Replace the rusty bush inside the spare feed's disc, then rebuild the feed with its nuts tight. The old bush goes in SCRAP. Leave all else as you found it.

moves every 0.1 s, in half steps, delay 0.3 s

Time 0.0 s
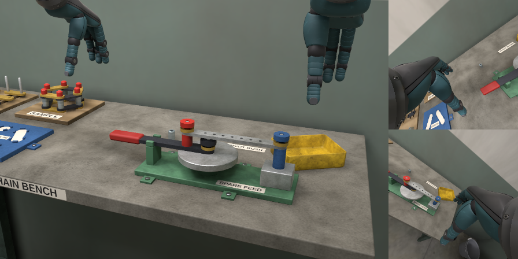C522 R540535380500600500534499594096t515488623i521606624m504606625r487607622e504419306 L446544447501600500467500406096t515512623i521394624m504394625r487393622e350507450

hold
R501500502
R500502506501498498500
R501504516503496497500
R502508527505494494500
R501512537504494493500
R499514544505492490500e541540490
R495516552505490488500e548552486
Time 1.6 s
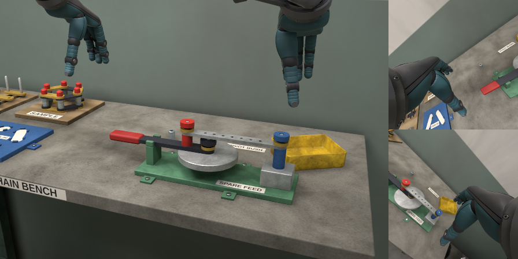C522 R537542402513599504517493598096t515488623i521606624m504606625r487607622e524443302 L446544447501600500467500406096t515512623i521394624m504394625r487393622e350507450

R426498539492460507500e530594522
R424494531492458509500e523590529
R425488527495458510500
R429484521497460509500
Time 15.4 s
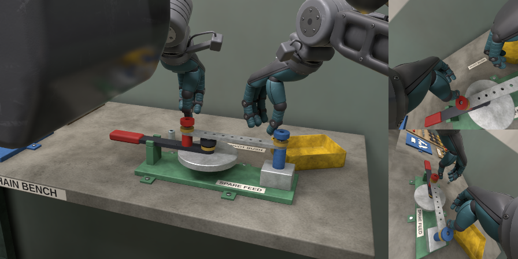C522 R531567422500600500447500585031t516528623i521574626m504575625r488575622e581526321 L498566439500600500476500403032t514472623i521426625m504425625r488425622e400514428

R529502477t496488501 L505502463t502510502
R540504480t494487502 L516502462t504510502
R524502484t492488501 L508500477t505508501
R488498489t491493500 L480498504t505503500
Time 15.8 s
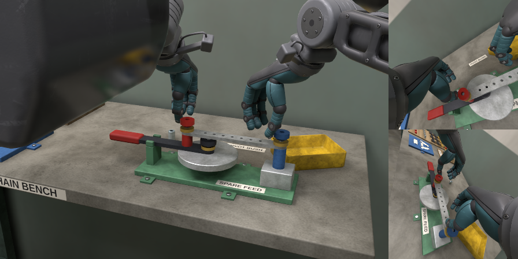C522 R531566418500600500447500585031t520528623i521574626m504575625r488575622e583524316 L494566436500600500476500403034t511474623i521426625m504425625r488425622e398515428

R460500498t498501500 L466498527t501498500
R465502515t501504500 L485500532
R498498520t503505500 L513500517t499497500
R526498509 L525498492e523496501
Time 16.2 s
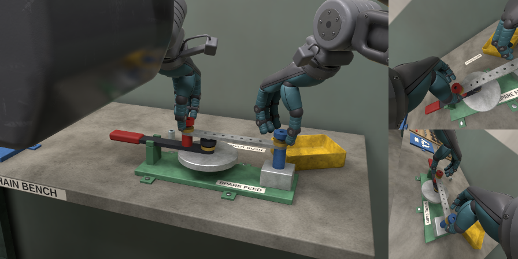C522 R535567414500600500447500585045t513514625i521574626m504575625r488575622e585522312 L495566432500600500476500403044t515485625i521426625m504425625r488425622e398516428

R536500502 L526500475
R540500509t497502500 L533500478
R535498525t495502499 L543498496t505499500
R525498541t491503499 L543498516
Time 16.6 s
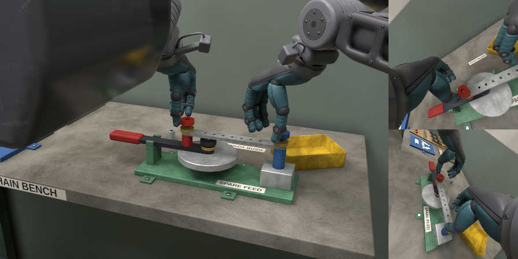C522 R532567416500600500447500585041t518518625i521574626m504575625r488575622e583524315 L494566435500600500476500403041t513482625i521426625m504425625r488425622e397515428

R517496541t490507499 L537496520t507494500
R520496523t493511499 L524498503t504492499
R514500485t498508499 L497500478t501494499
R501502448t502501500 L463502461t499499500e473502502
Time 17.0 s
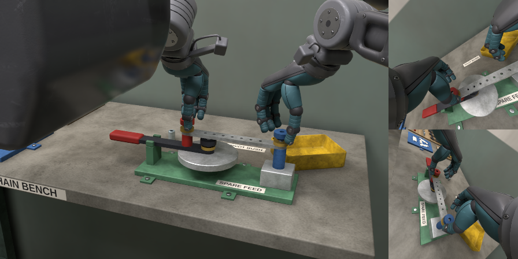C522 R538567419500600499447501585048t518511625i521574626m504575625r488575622e583523316 L501567432500600499476499403046t514486625i521426625m504425625r488425622e404516427

R472500442t504498501 L440500481t498501500e445496506
R444500467 L434500518t498502500e435490507
R443500498 L457500538
R463500522 L489500541
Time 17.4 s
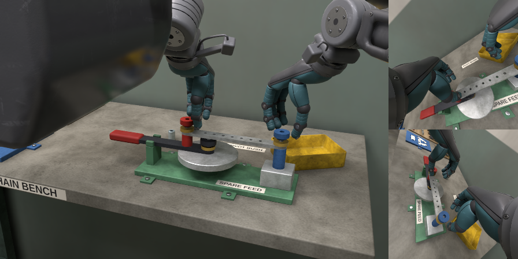C522 R540567418500600500447500585037t512522624i521574626m504575625r488575622e584522314 L501566430500600500476500403039t517479624i521426625m504425625r488425622e405516427

R496498522 L514498519
R523500508 L522500491
R535500500 L526500475
R542500508 L535500477
